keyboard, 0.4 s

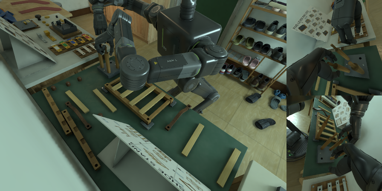R -203 462 852, 0 100 0, 28 0 -96, 34, tips 14 22 125, 24 71 125, 7 72 125, -10 40 66, -21 39 60. L -176 467 714, 0 100 0, 97 0 -23, 35, tips 16 -22 125, 24 -72 126, 7 -71 125, -10 -40 66, -22 -39 59. Base. Camera 635, 5 75 66, 100 -7 0

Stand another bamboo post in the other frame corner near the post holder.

R> x1 L> f5 s1 x16 thumb 0 -7 0 index 0 8 0 middle 0 7 0
